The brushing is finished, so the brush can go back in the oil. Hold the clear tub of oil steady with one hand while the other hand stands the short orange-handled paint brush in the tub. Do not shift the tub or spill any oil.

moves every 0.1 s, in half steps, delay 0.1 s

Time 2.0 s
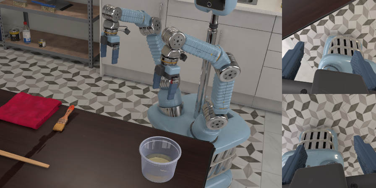C531 R470684632493599488434505575085e522657695 L535674543489599491444501583085e604656579

R451518413477470516497 L531500388483494522497
R451518413476468517500 L531500388483494522500
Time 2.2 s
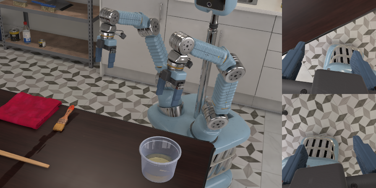C531 R464686623490597480426507567082e519658691 L538675531481597485442501582082e608656578

R452518414476470517497 L530500389483494522497
R452516414475470515500 L531500388483494522500
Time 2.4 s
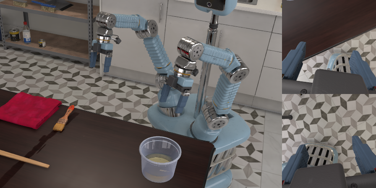C531 R460688614487595471419507558079e517659688 L541675519474594479441502580079e611656577

R452516414475470515497 L531500388481494524497
R451516413474470516500 L529498387481492524500
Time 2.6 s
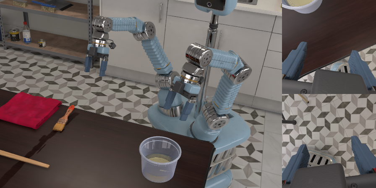C531 R455690605487591462413508548076e513662685 L544676508468591473439502579076e613657576

R452516414476470517497 L531496388481492524497
R454516415477470516500 L530498389483494522500
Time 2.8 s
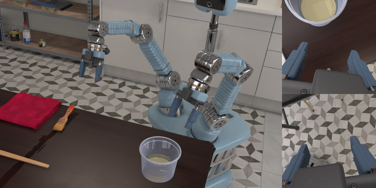C531 R450692596486587453408506538073e509665681 L547676496461586467437501577073e613657575

R456514416477470516497 L529498391483494522497
R458512423478472514500 L526498399484494520500
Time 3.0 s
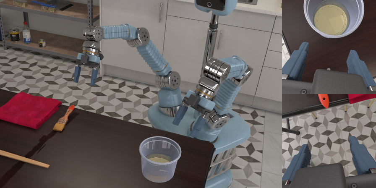C531 R445694588488583445404504527070e504669676 L550676485456581461435501576070e612658573

R469510442482480512497 L520496424489496516497
R480506462487486508500 L515496450492496512500
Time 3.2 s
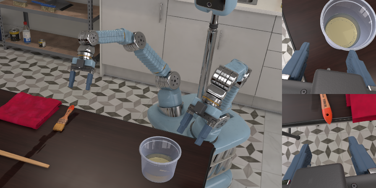C531 R442696581489579439402501520067e501673672 L553676476452577458434500575067e611659570

R491498482492494504497 L506494477494498505497
L502494494
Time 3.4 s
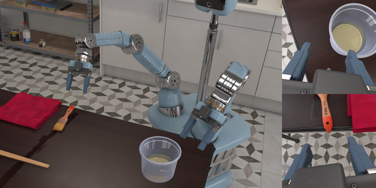C531 R441696578490577437401500516064e500674671 L553676473450575456433500574064e610660569

R499496502499500502497 L501496503499500502497
R501498503500500500500
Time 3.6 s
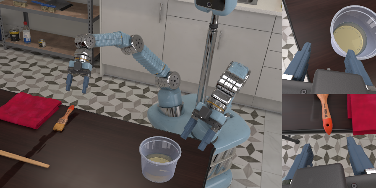C531 R440696578489577437401500517061e500674671 L553676473450574455433500574061e610660569

hold
hold
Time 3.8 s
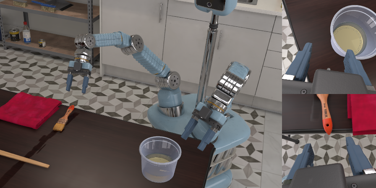C531 R440696578489577437401500517061e499674671 L553676473450574455433500574061e611660569

R501496503
hold
L501492503
L501492506
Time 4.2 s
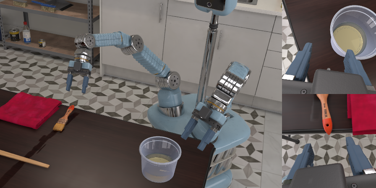C531 R440696578489577437401500517061e499674671 L553676473450574455433500574061e610660569

hold
hold
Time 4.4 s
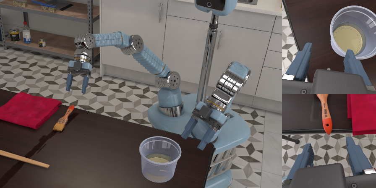C531 R440696578489577437401500517061e499674671 L553676473450574455433500574061e611660569

hold
R500502490500500500493
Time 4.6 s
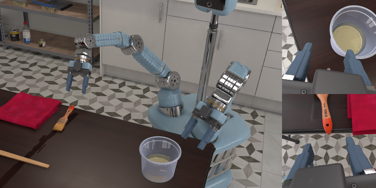C531 R440696578489577437401500517061e499674671 L553676473450574455433500574061e611660569

R496508473
R492518451500500500494 L500496500
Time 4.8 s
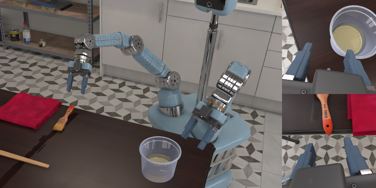C531 R440697576489577437401500517054e499676668 L553676473450574455433500574061e611660569

R490522437
R491526436
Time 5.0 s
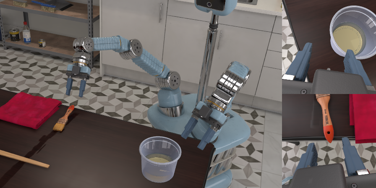C531 R439699569490577437401500517048e497681660 L553676473450574455433500574061e610660569

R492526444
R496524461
